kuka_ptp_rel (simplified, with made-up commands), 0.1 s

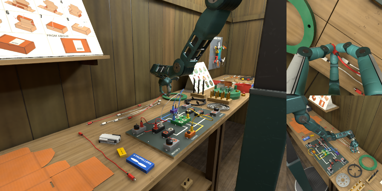R joints 16 30 60 -56 -77 -99, 526 -260 76, -1 -29 -96, -1 96 -29, 7, tips 0 -10 150, 11 6 151, -11 6 151. Torso joints 735. Base. Camera -172 689 396, 69 -68 -27, -71 -71 -3

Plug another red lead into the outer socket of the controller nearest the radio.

PTP_REL {A1 1.42, A2 -1.42, A3 6.34, A4 3.92, A5 -2.30, A6 -6.10}
GRIP(4.3)
SET_thumb({thumb_x 0.0, thumb_y 1.1, thumb_z -0.5})
SET_index({index_x -1.1, index_y -0.5, index_z -0.6})
SET_middle({middle_x 1.0, middle_y -0.5, middle_z -1.0})
